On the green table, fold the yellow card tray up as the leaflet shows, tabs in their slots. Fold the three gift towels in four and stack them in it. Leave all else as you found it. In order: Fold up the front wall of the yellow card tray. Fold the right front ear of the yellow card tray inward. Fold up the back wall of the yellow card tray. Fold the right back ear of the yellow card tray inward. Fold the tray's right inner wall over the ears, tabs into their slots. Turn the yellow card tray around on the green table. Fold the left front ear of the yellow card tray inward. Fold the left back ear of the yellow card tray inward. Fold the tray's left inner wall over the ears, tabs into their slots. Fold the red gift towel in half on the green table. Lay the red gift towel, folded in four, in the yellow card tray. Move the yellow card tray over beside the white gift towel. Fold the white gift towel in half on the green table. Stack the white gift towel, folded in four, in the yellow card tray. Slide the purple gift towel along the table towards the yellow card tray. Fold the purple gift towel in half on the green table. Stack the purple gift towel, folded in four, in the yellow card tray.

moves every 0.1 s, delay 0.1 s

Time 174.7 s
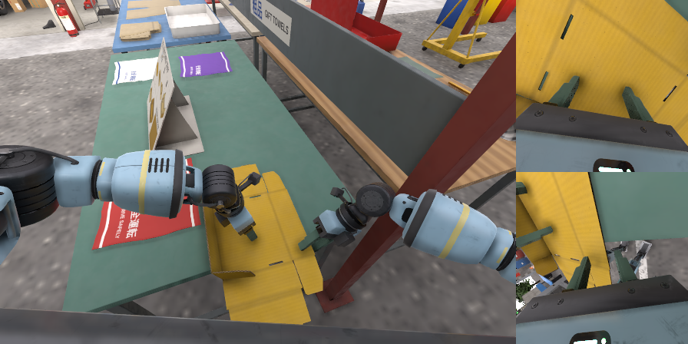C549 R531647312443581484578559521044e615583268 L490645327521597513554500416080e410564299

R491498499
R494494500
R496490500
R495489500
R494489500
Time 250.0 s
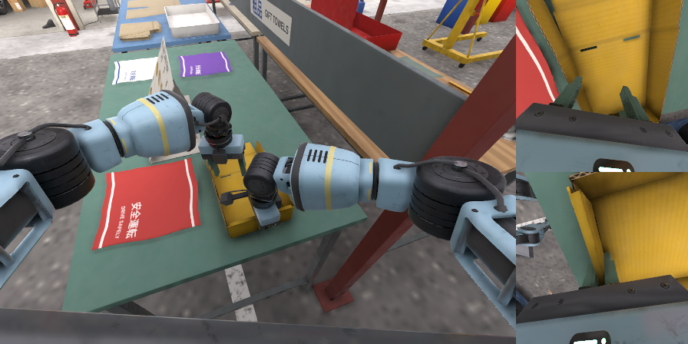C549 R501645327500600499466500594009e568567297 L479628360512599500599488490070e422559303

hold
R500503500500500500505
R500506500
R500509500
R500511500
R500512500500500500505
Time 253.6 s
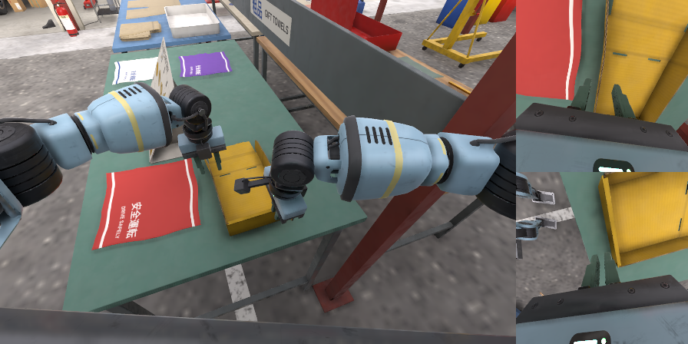C549 R512620321495599515467484593010e589553296 L465623361506600502596494528038e411556301

R530497487505500502500e534495484 L499511501
R531498488505500502496 L500518502500499500500
R531498488505500502500 L500522501
R531499488505500501495 L501523500
R531500487505500501500 L501522501
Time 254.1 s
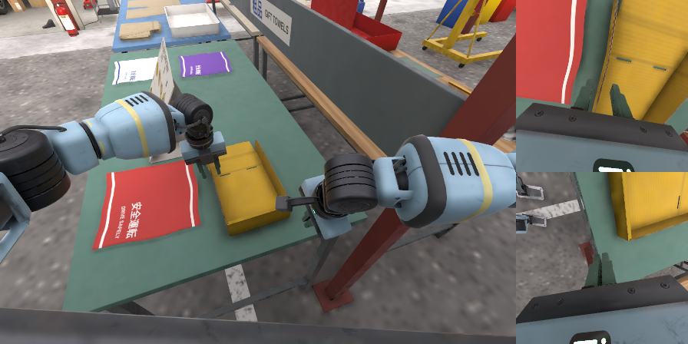C549 R529618314490596527468472591003e609552286 L464630361505600502594495534032e414559301

R528500488504500501500 L501521500500500500497
R518500493502500501500 L501513500
hold
hold
hold
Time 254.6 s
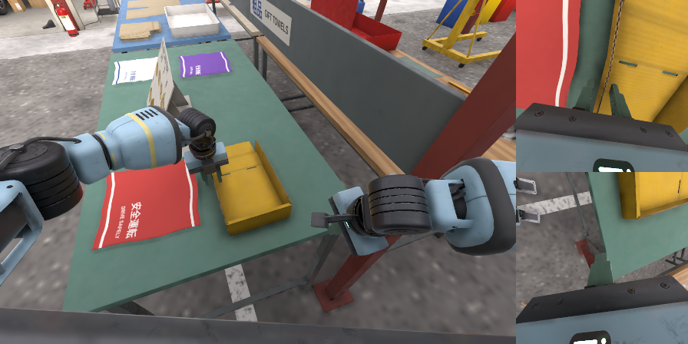C549 R540617310489594532469466589000e620552276 L465638361505600502594495534029e416563301

hold
hold
hold
R500500500
R500500499
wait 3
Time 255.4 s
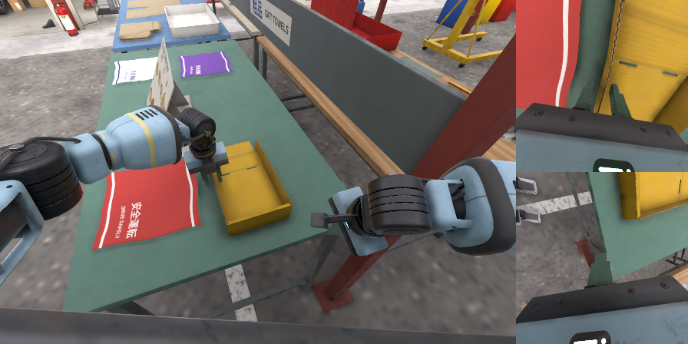C549 R540617310489594532469466589000e620552276 L465638361505600502594495534029e416563301

L500500500500500500497
hold
L500500500500500500497
L500500500500500500497
L500500500500500500497
L500500500500500500497
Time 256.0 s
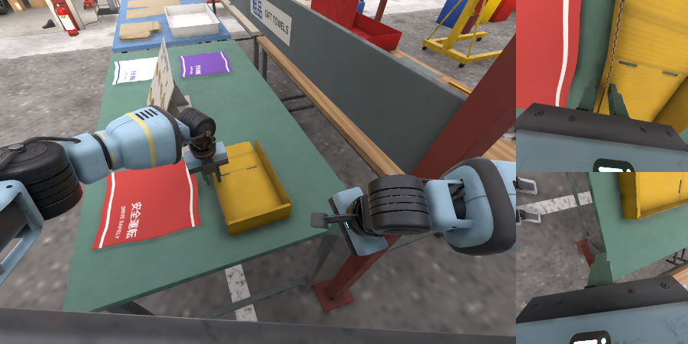C549 R540617310489594532469466589000e620552276 L465638361505600502594495534023e416563301

L500500500500500500497
L500500500500500500497
L500500500500500500497
L500500500500500500497
L500500500500500500497
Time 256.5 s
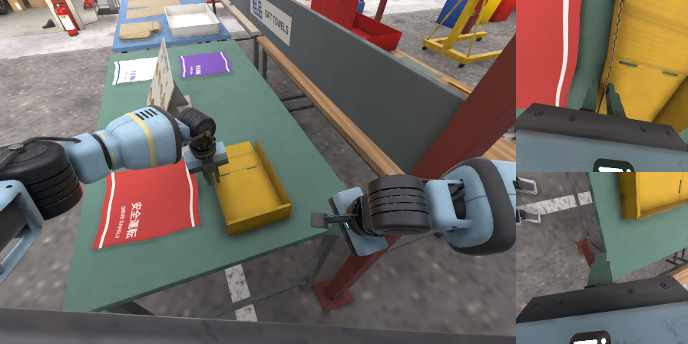C549 R540617310489594532469466589000e620552276 L465638361505600502594495534014e416563301

L500501500500500500497
L500501500500500500497
L500500500500500500497
hold
L500500500500500500497
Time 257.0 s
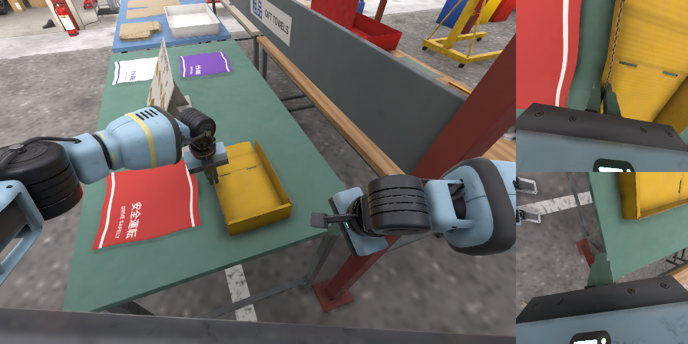C549 R540617310489594532469466589000e620552276 L465638361505600502594495534007e416563301

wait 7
L500501499
hold
L500501500
hold
L500500499500499500500
L502493491500496500500
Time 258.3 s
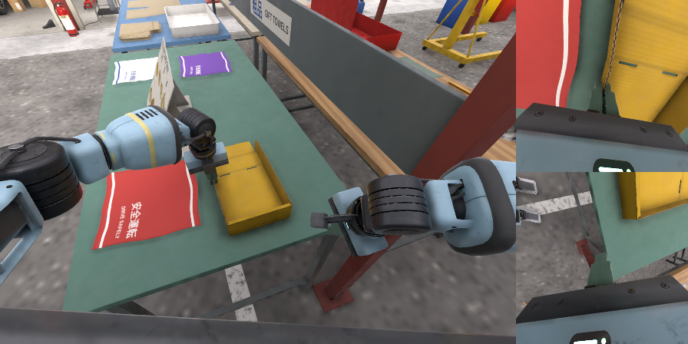C549 R540617310489594532469466589000e620552276 L465638361505600502594495534003e416563301

L503485483500492500500
L502485481500489500500
L499493480500486500500
L499497480500485499500
L500499480499485499500
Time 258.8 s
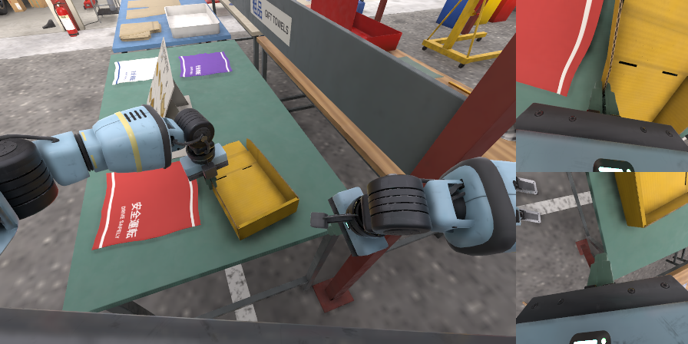C549 R540617310489594532469466589000e620552276 L465633352504600503586495552003e408561299

L502500480499485500500
L503500479500485500500
L504500479500485500500
L504500480499485500500
L505500481499484499500
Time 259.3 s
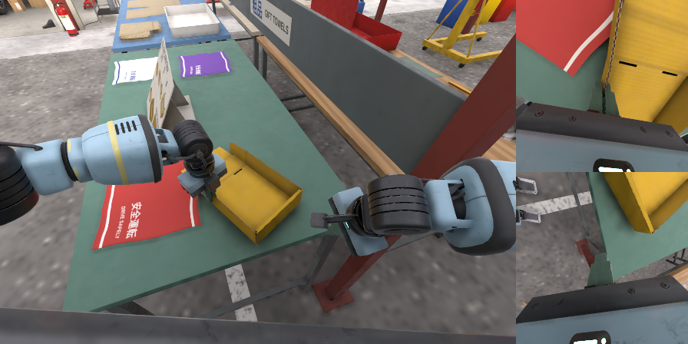C549 R540617310489594532469466589000e620552276 L467633341503600504567495574003e402561297

L506500482500484499500
L507500482500485500500
L507500483500486500500
L508500483500485500500
L509500484500485500500
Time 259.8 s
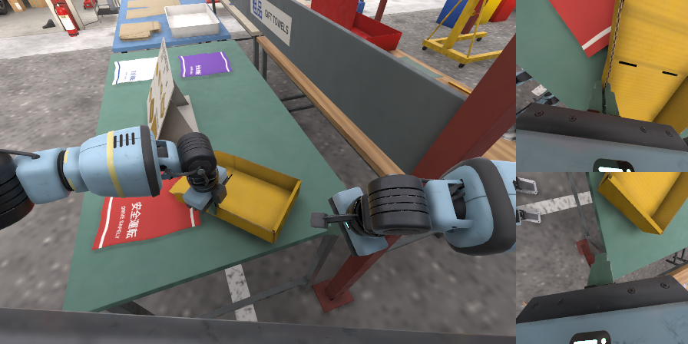C549 R540617310489594532469466589000e620552276 L470633331502600505543495590003e400563295

L510500485500485499500
L510500486500485499500e504501502
L510500486500485500500
L511500487500485500500
L511500488500485500500
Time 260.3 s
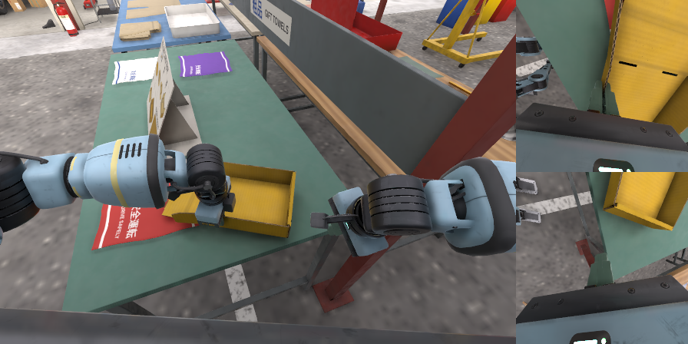C549 R540617309489594532469466589000e620552276 L475633323501600505515495599003e402564296

L512500489500485500500
L512500490500485500500
L513500491500485500500
L513500492500485500500
L513500493500485500500
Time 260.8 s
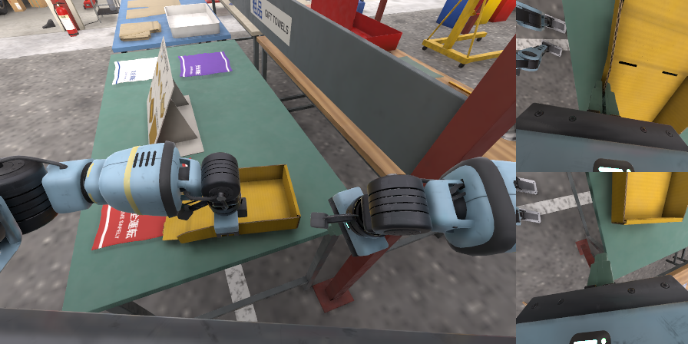C549 R540617309489594532469466589000e620552276 L482633317499600505485495599003e407567297

L513500494500485500500
L513500495500486500500
L508500497501492500500
L503500499501497499500
hold
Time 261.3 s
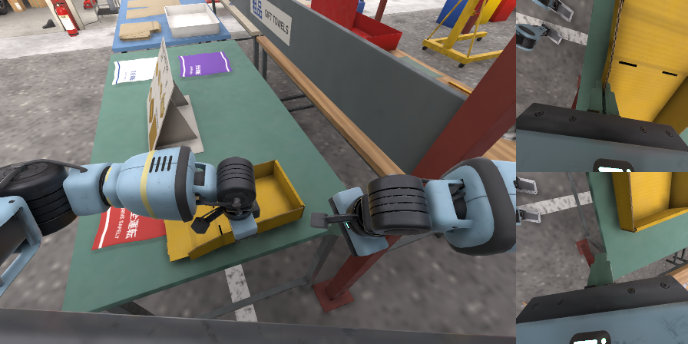C549 R540617309489594532469466589000e620552276 L488633315498600505464495593003e413570298

hold
L506499499500494500500
L512500498500487500500
L514500499500485500500
L513500500500485501500
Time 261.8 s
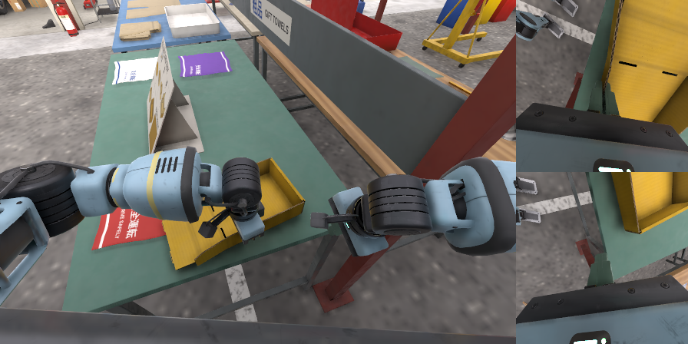C549 R540617309489594532469466589000e620552276 L491633314498600504452495587003e415571298

L513500500501485501500
L514500501501485500500
L514500503500485499500
L513500504500485500500
L513500505501485500500
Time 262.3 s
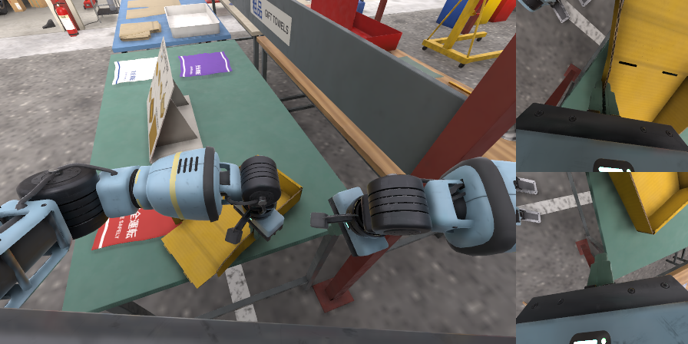C549 R540617309489594532469466589000e620552276 L499633315496600503429495570003e423574299

L513499506501485500500
L512500507500485500500
L512500508500485500500
L511500509501485500500
L511500509501485500500
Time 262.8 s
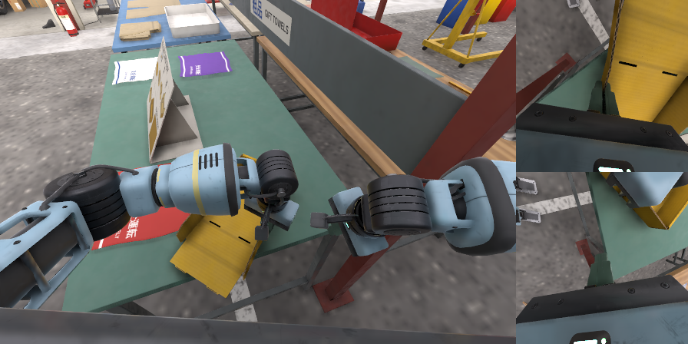C549 R540617309489594532469466589000e620552276 L505633319495600502411495546003e432575299

L510500510500485500500
L510500513500485500500
L509499514501485500500
L508499514501485500500
L507499515501485500500
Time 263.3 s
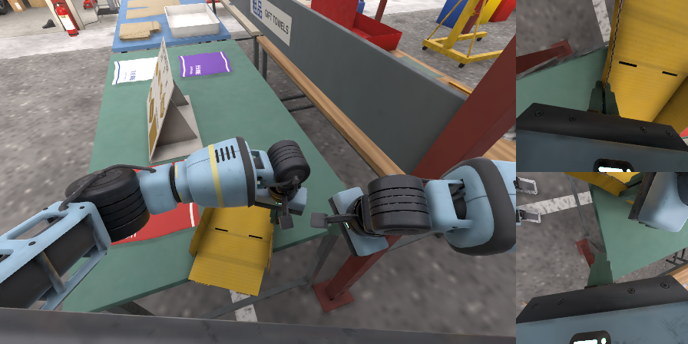C549 R540617309489594532469466589000e620552276 L511633325495600501402495518003e440575299

L507500516501485500500
L506500517501485500500
L506500517500485500500
L504501518500485500500
L504504518501485500500
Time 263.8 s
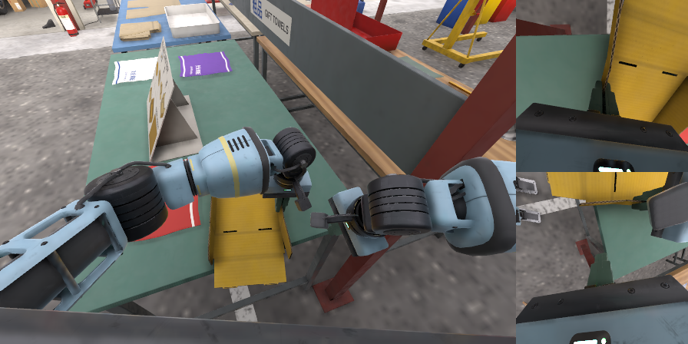C549 R540617309489594532469466589000e620552276 L514633334495600499401495489003e448574299

L504510518501485500500
L503515515501486500500
L501511508500492500500
L501504502
L500501500501500500506
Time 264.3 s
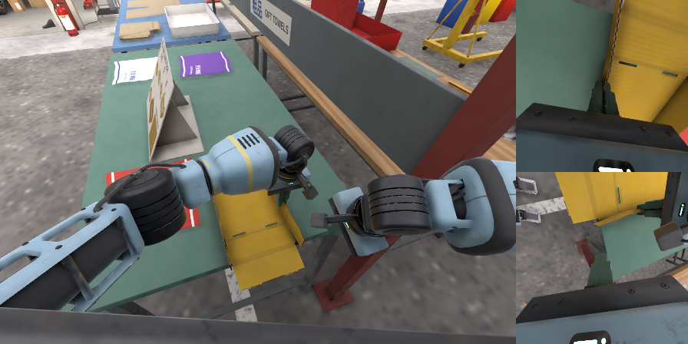C549 R540617309489594532469466589000e620552276 L516638341495600498406495467003e456573297

hold
hold
hold
hold
L500502500500500500515
hold
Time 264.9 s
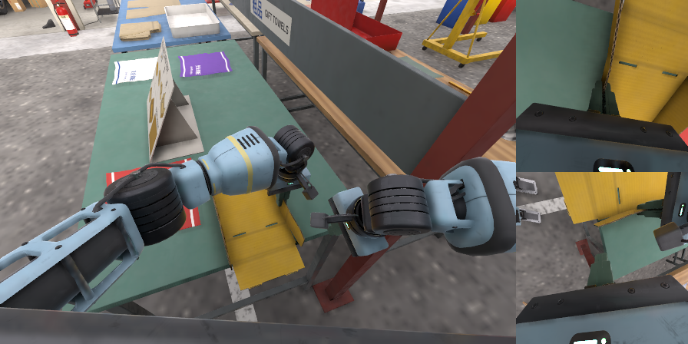C549 R540617309489594532469466589000e620552276 L516638341495600498406495467010e456573297

L500500500
hold
L500499500500500501511
L500499500
L500496500500500500500
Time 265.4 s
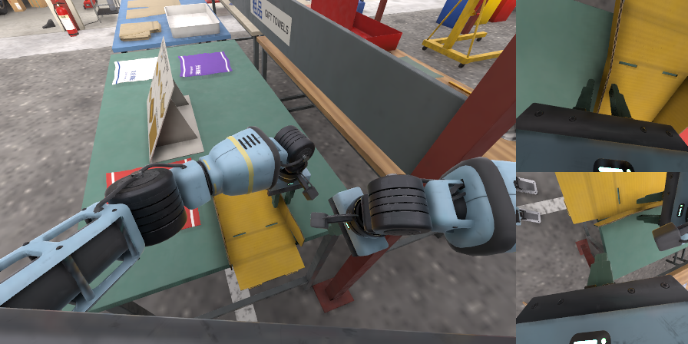C549 R540617309489594532469466589000e621552276 L516638341495600498406494467029e456573297

L499492500
L500483500500500500503
L500473500
L495471503501500499509
L487477508502500498500
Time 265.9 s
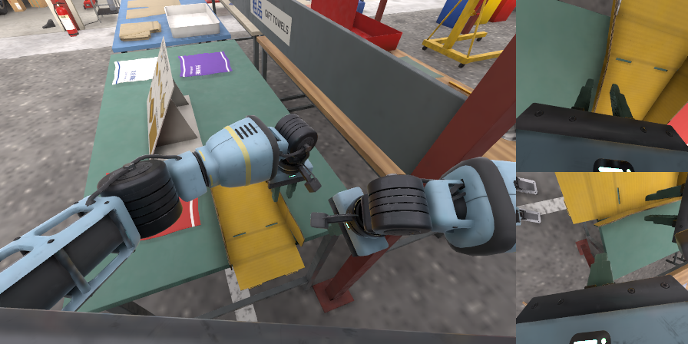C549 R540617309489594532469466589000e620552276 L515629341495600499406495467038e454571299

L479486513502500498507
L473492516502500498500
L471497518502500498509
L471500520502500499500
L471503520502500500509
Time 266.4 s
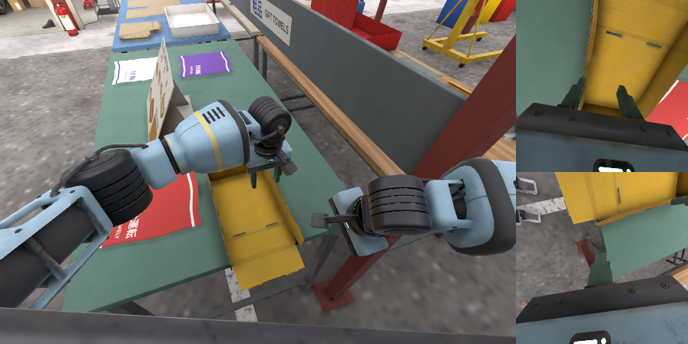C549 R540617309489594532469466589000e621552276 L502623350499600503406500467057e442568302

L472506521
L473510521502500501510
L475513520502500501500
L478519519502500501504
L484525515502500501500
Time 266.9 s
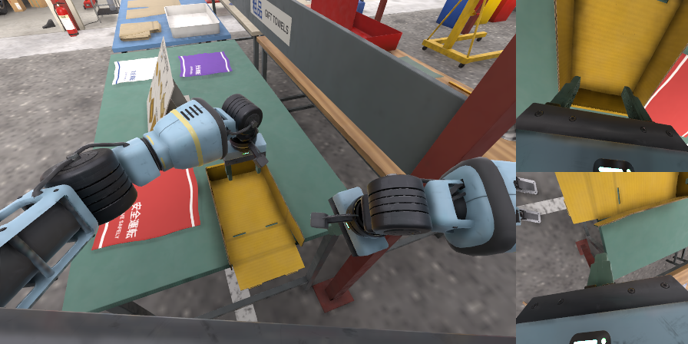C549 R540617309489594532469466589000e621552276 L488628361498600506406500467080e435568302

L490530511
L495533507501500500500
L498526503
L499513501
hold
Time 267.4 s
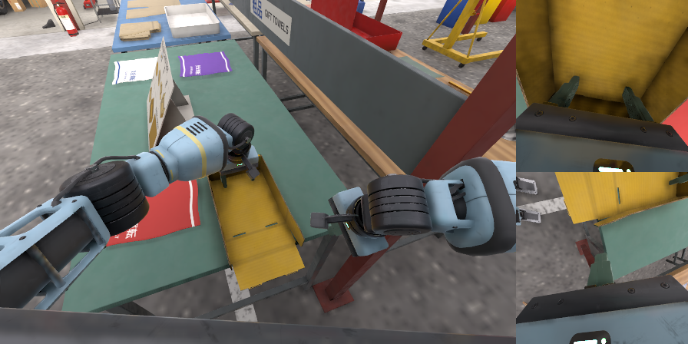C549 R540617309489594532469466589000e620552276 L484643365497600508405500467080e439573300

hold
hold
L500501500
L500504500
L500506500
L500507500
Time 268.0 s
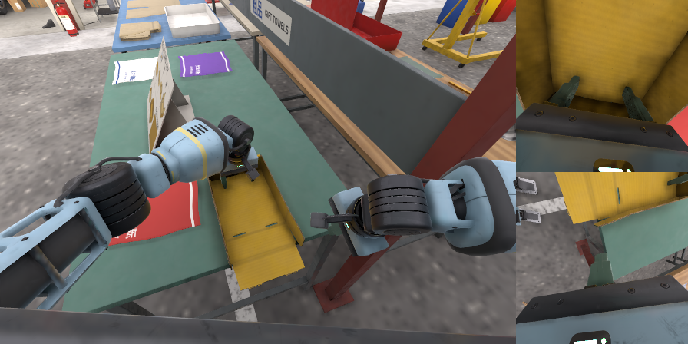C549 R540617309489594532469466589000e620552276 L483645365497600508406500467080e440573300

L500507501
L500509500
L500510501
L499511501
L499512501
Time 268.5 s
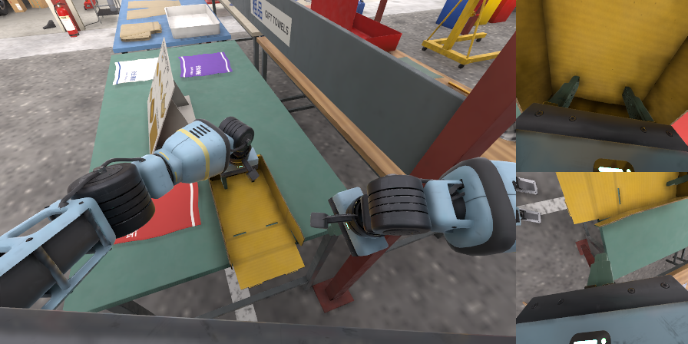C549 R540617310489594532469466589000e621552277 L484645366497600508405500467079e442574301

hold
hold
hold
R493511513503500501500
R486522524507500502500 L500511501
R484529526508500503500e485518510
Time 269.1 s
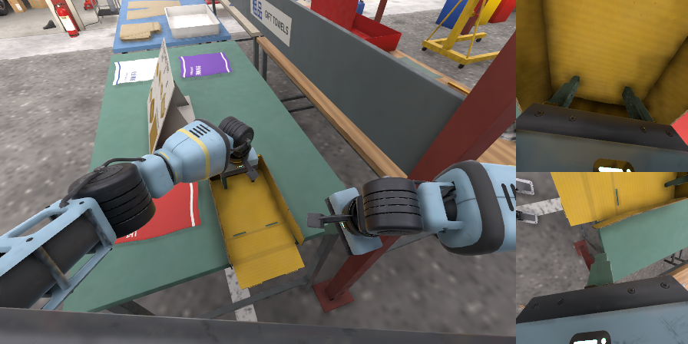C549 R538621313488593535469463588000e619553278 L483645366498600508405500467079e442573301

R485531522508500503500
R486533516507500503500
R487533511506500502500
R487524504504500501500
R486512498
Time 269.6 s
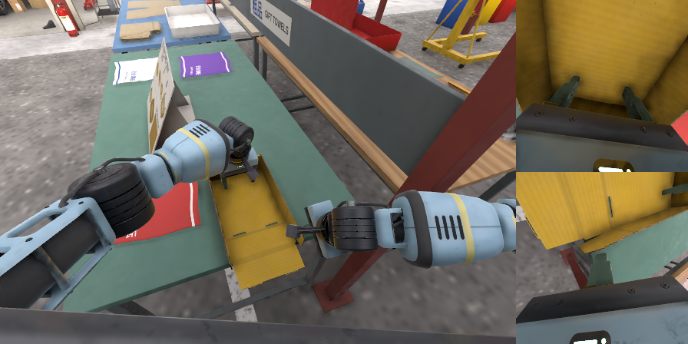C549 R530638321484587546471451582000e612565281 L484645366498600507405500467079e442573301

R483504495
R480502493
R479501495
R479500499
R478500503e481502510
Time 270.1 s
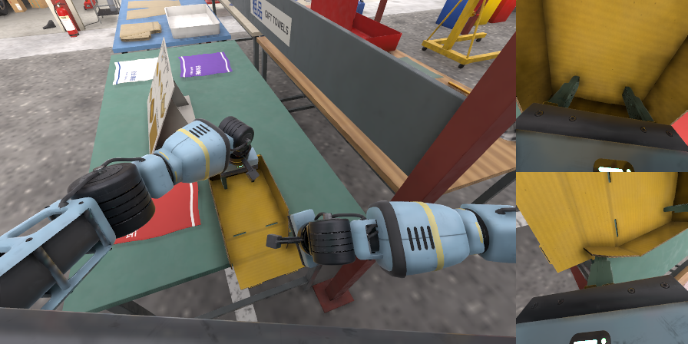C549 R520639318484587547471450582000e604571284 L484645366498600507405500467079e442573301

R478501506e480501511
R480501511e481501509
R482501514e483501508
R485500517500500501500e485499507
R487500519
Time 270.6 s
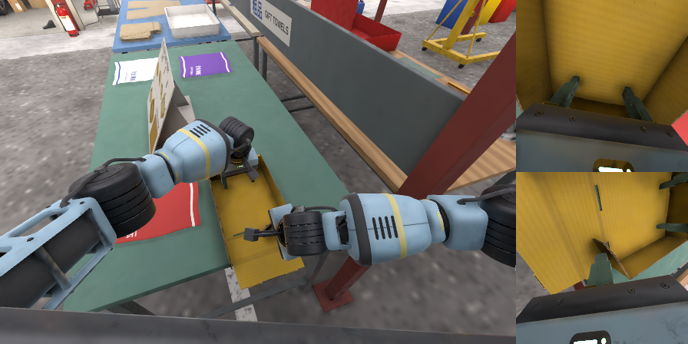C549 R509640322484587547471450582000e593572289 L484645366498600508405500467079e442573301

R491500522
R494500523
R498500522
R500500521
R504501519
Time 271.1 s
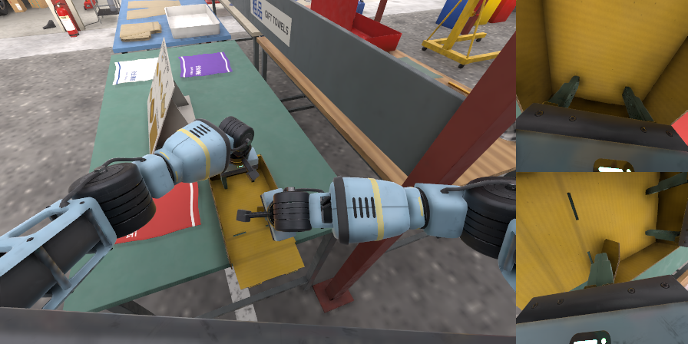C549 R506639333484587547472450582000e588571292 L484645366497600508405500467079e442573301

R506501518
R507501516
R507501513
R507501510 L499511500
R505501507
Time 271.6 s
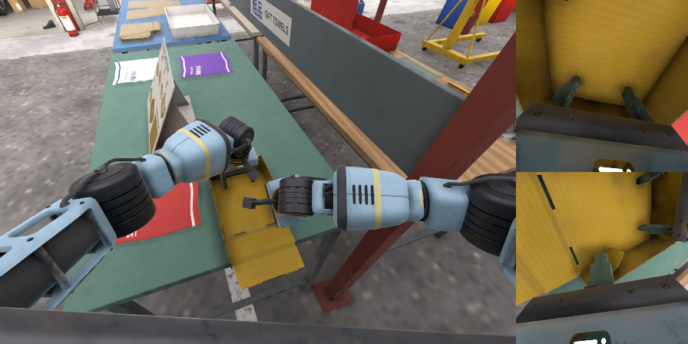C549 R509640340484587547471450582000e588570292 L484645366498600508405500467079e442573301

R502501504 L499512500
hold
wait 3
R500502503
hold
hold
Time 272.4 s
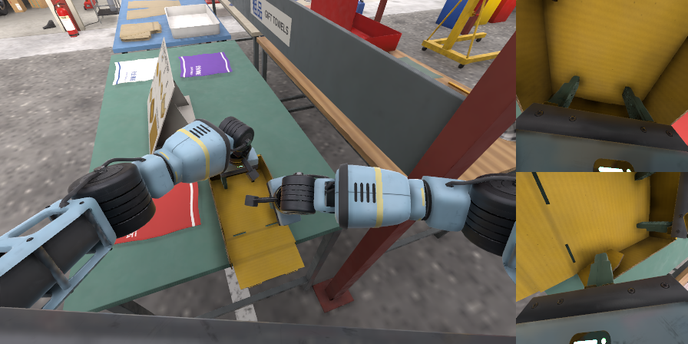C549 R510640342484587547472450582000e588570292 L484645366497600508405500467079e442574301

hold
R494490492
R488479481
R488474476e499488505
R490478474
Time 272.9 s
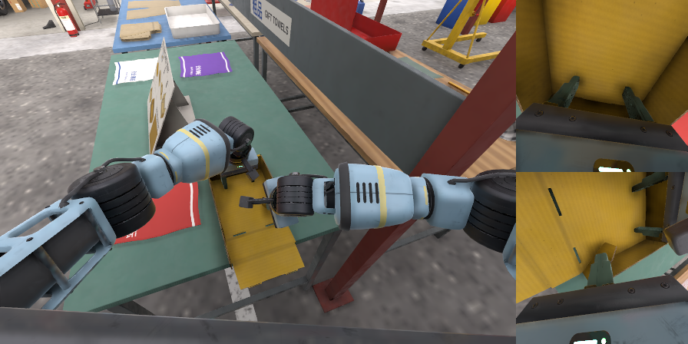C549 R506633336483586547472450582000e588568293 L484645366498600508405500467079e442574301

R486482473
R480487473
R476492473
R474497474
R472499475
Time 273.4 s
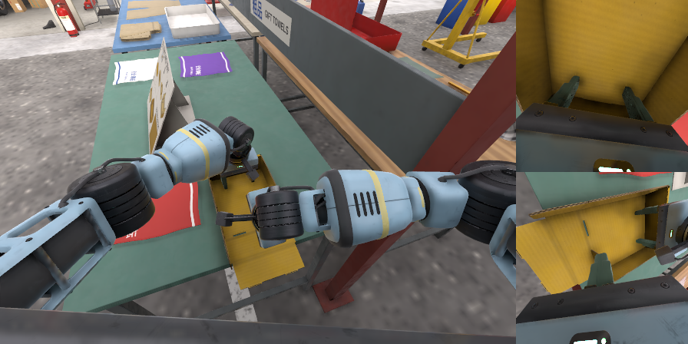C549 R496625320483586547472450582000e583566295 L484645366497600508405500467079e442573300

R471501475
R471501476e467505503
R471503478
R472509479
R476517482
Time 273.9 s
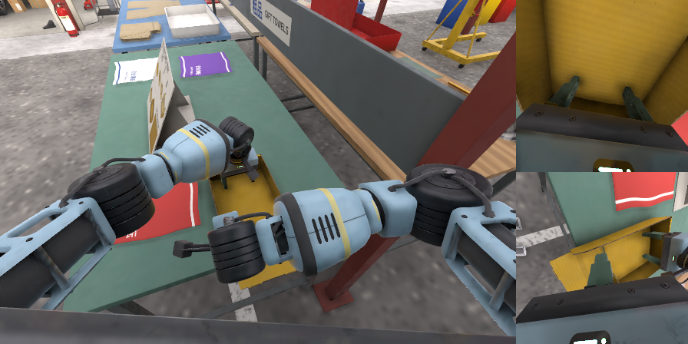C549 R480626306484586547472450582000e566570297 L484645366497600508405500467079e442573300

R487527492
R498533501
R507524504
R512512504
R516504505
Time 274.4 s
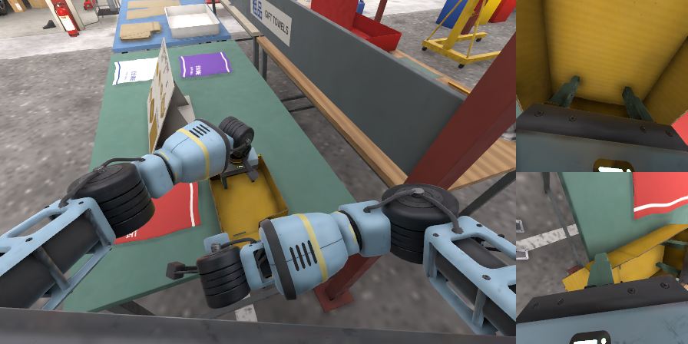C549 R478638303484586548472450582000e560578294 L484645366497600508405500467079e442573300

R518501507
R518501510
R517501514e517492502
R516501517
R513500518
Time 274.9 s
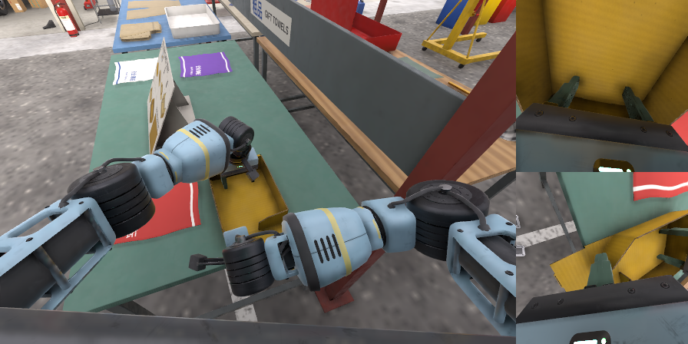C549 R487638308483586547471450582000e569576294 L484645366497600508405500467079e442574301

R510501520499500500500
R507501522499500501500
R503501523499500502500
R499500523499500503500
R495500523499500504500
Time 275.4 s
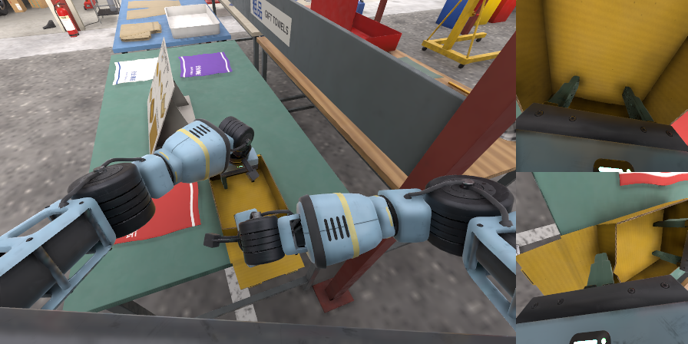C549 R490639318482587546472450582000e575573294 L484645366497600508405500467079e442574301

R492501522498500505500
R489501519498500505500
R488501516499500504500
R486501513499500503500
R485501511499500503500
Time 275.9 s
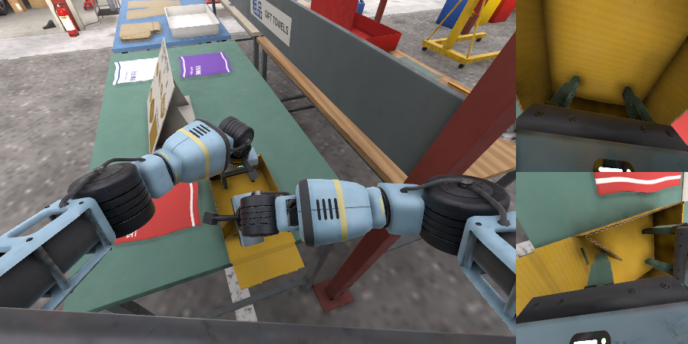C549 R485639328475586544476451584000e574573295 L484645366497600508405500467079e442574300

R486500508499500503500e489498502
R488501506
R490501504
R493501503
R496501502
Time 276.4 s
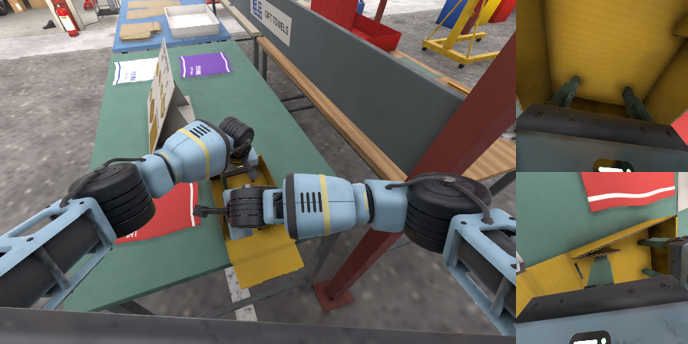C549 R478639331472586543478451584000e568573296 L484646366497600508405500467079e442574301

hold
L499513500
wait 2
R511493498501500498500
R522484494501500495500
R523479491502500495500
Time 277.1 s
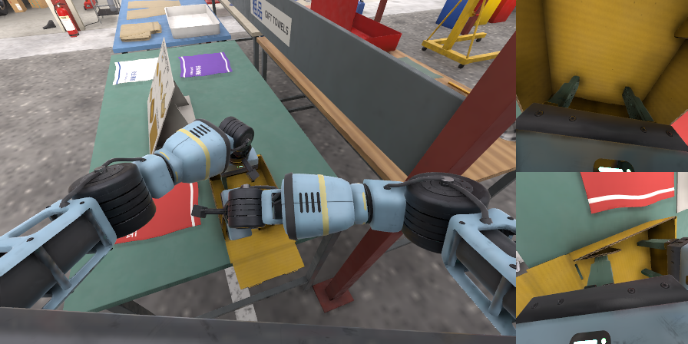C549 R480637330473586544477450584000e569572296 L484646366498600508405500467079e442573301

R519479488502500495510 L499512500
R517483483502500496500
R517487478502500497510
R517492475502500497500
R516494475502500497509e510496499
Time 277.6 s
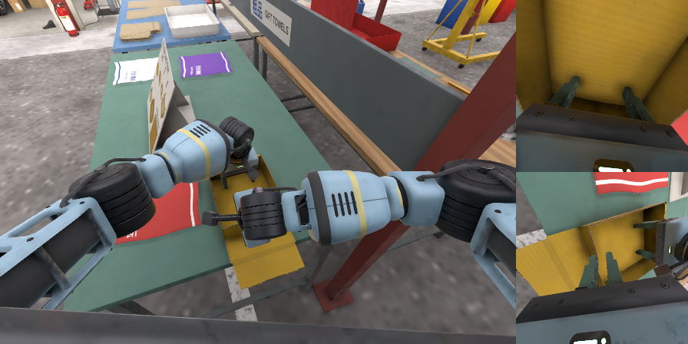C549 R490627321480586547473449582017e577567296 L484646366498600508405500467079e442573301

R516498475502500498500e510498498
R517502475502501499507e512503496
R516506475502500500500e512508495
R516509475501500501508e512510494
R516511476501500501500e511511493
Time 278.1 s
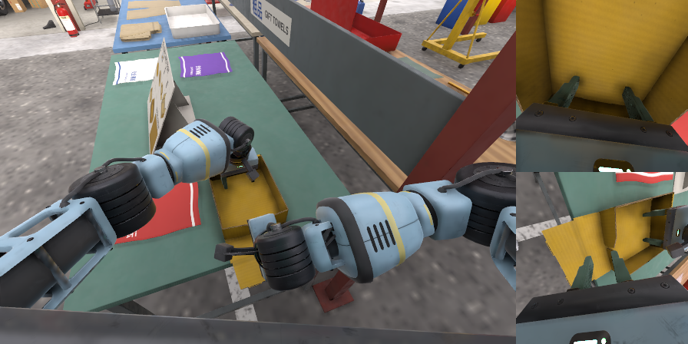C549 R499626307482584551472446579033e584567295 L484646366497600508405500467079e442574301

R515512477502500500508
R514515476
R514516477501500500505
R513518478
R512520479500500501504
